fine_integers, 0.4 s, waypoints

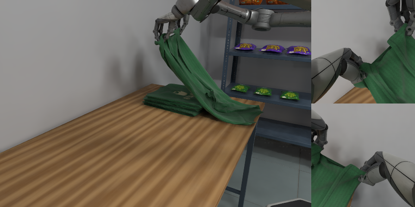R 854 -117 373, 21 0 -98, 98 0 21, 0, tips 17 43 135, 26 60 136, 7 58 137, -11 52 131. L 854 65 345, 21 -2 -98, -97 10 -21, 1, tips 18 -46 132, 25 -63 135, 6 -64 136, -11 -57 132. Base. Camera 257 1124 475, 48 -80 -36, -86 -52 0
85444,-11653,37300,21105,21125,2273,0,1722,4306,13500,2555,5952,13604,711,5827,13673,-1092,5157,13113,85396,6497,34518,-20005,22236,-2355,88,1800,-4624,13232,2525,-6302,13529,607,-6362,13583,-1117,-5699,13156,0,0,0

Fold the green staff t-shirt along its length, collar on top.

85356,-11626,37385,21098,21117,2284,44,1831,5556,13096,2336,5232,13318,654,5232,13379,-1093,5152,13114,85308,6541,34596,-19998,22229,-2366,0,1900,-6122,12626,2290,-5224,13082,577,-5602,13279,-1118,-5689,13156,0,0,0
